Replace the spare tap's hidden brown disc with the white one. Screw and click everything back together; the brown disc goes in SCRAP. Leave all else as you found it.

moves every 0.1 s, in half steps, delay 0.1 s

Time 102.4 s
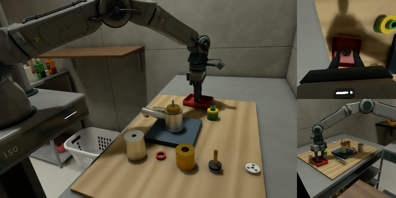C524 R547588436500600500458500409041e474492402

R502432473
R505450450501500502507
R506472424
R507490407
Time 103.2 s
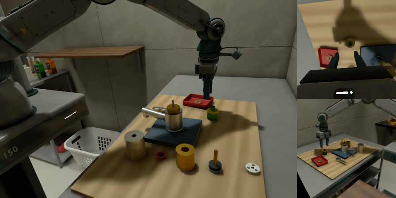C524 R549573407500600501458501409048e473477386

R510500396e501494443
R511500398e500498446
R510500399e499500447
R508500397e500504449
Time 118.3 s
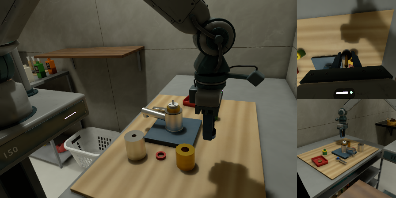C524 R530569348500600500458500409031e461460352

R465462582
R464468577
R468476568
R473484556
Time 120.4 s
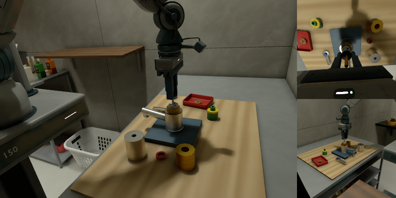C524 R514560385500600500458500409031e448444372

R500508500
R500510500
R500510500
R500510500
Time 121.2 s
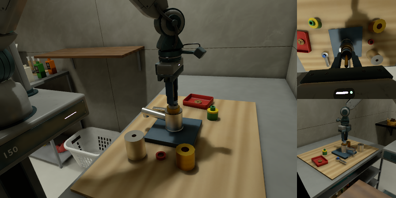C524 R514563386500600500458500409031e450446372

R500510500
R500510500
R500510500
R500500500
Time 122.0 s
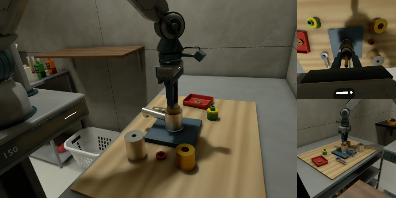C524 R514566385500600500458500409031e451447372

hold
R500500500500500500512
hold
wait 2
R500492500
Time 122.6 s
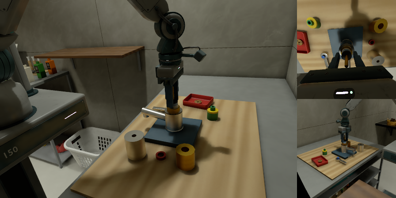C524 R514566386500600500458500409043e451447372

R500476500
R499456498
R499434498
R507424503
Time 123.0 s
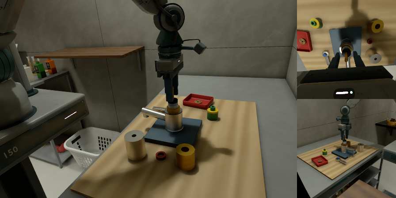C524 R514559385500600500458500409043e449445372

R517424509
R539448519
R567482530
R583516537
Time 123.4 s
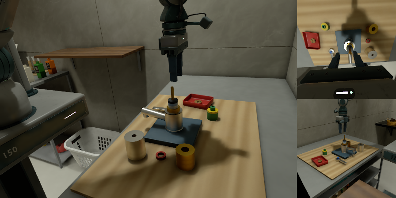C524 R520545388500600500458500409043e445441373

R583536537
R576550534500500500513
R571562532
R568572532
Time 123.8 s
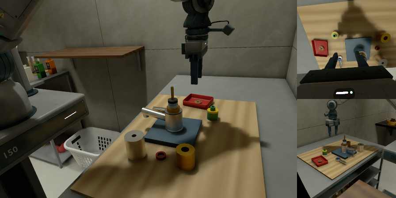C524 R537553396499600500458500409056e459455377

R565576531
R555574526
R541570518
R525556511
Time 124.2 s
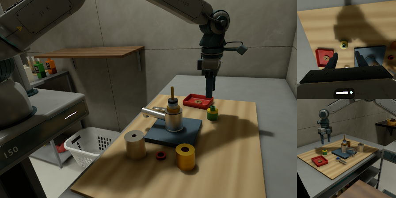C524 R550569402499600500458500409056e472474382

R512540504
R503524501
hold
hold
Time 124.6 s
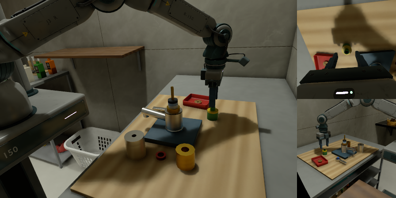C524 R553577403500600500458500409056e475482384

hold
hold
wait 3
R499512498
R499526498
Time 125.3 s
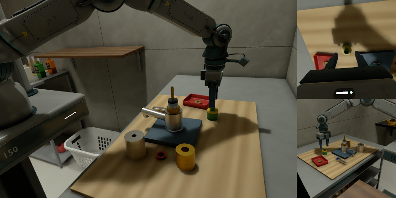C524 R553577403500600500458500409056e475482384

R499540498
R500544500
R500542500
R500534500
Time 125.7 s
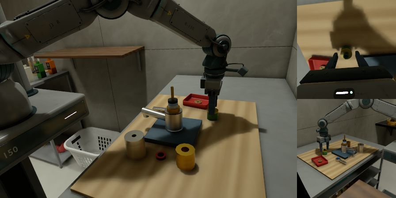C524 R552586403500600500458500409056e477486384

R500524500
R498518501
hold
R500502500
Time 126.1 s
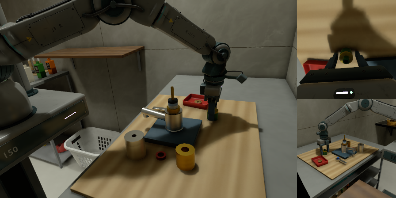C524 R552591403500600500458500409056e478489384

R500500500500500500477
hold
hold
hold
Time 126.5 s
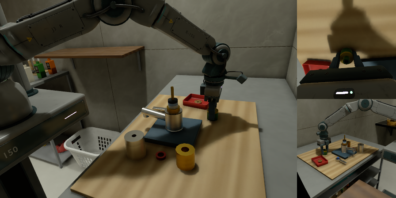C524 R552591403500600500458500409039e478490384

hold
R500498500500500500493
hold
R500500500500500500504
R500500500
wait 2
R500484500
R500468500
R499446498
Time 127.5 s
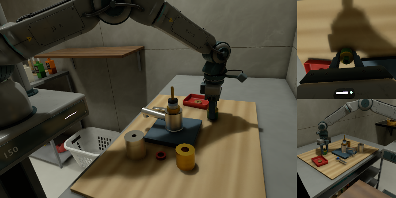C524 R553589403500600500458500409039e478489384

R496428498
R490414494
R480410491500500500500
R465412484
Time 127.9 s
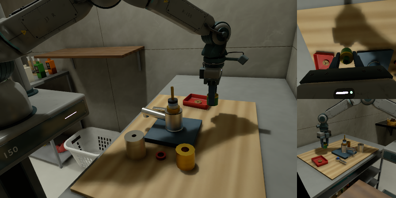C524 R551573403500600500458500409039e474480383

R451418476
R441422472
R439424471
R435432469
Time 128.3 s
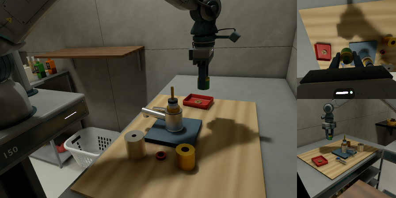C524 R540555398500600500458500409039e464461380

R429442468
R423458464
R422472463
R432490468
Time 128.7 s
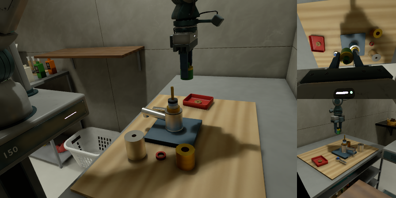C524 R524544390500600500458500409039e450446375

R445506474
R466524486
R483534491
R495534496
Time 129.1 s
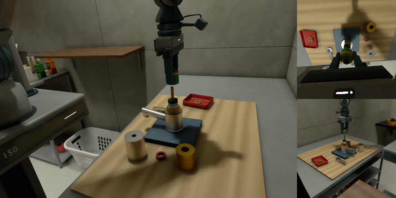C524 R514546386500600500458500409039e442440373

R499528498
R500516500
hold
hold
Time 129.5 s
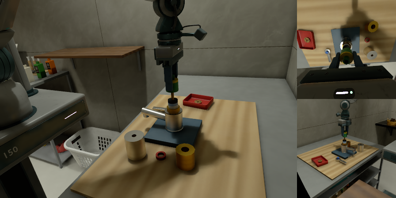C524 R514552385500600500458500409039e444441373

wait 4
R500500500
R500502500
R500504500
R500508500
R500510500
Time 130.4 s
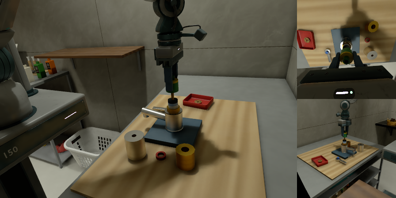C524 R514552385500600500458500409039e445441373

R500512500
R500512500
R500512500
R498510501
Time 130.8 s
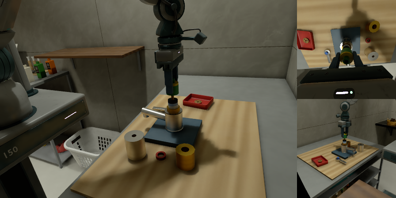C524 R514555385500600500458500409039e446442373

R497510499
R499510498
R502510499
R500510500
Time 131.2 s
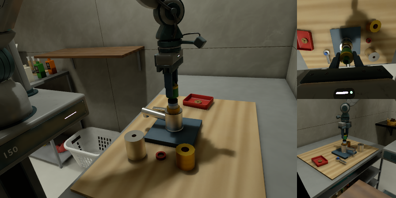C524 R514557385500600500458500409039e447443373

R500510500
R500510500
R500512500
R500512500
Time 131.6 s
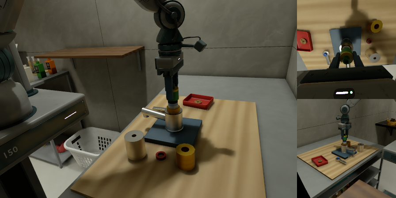C524 R514559385500600500458500409039e448444373

R500510500
R500510500e505504492
R500510500
R499510498
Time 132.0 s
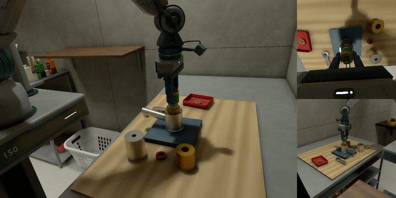C524 R514562386500600500458500409039e449445372

R498510501
R500510500
R500510500
R500500500
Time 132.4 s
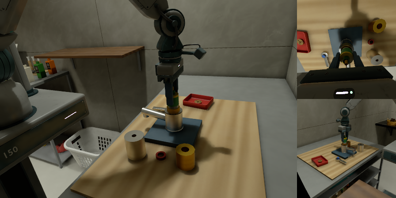C524 R514564385500600500458500409039e451446372

hold
hold
hold
hold
hold
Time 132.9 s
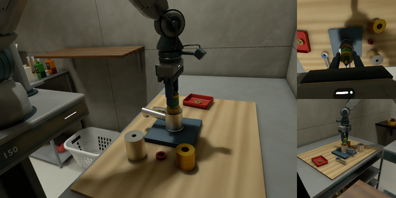C524 R514564385500600500458500409039e451446372

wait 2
R500502500
R500506500
R500510500
R500500500
hold
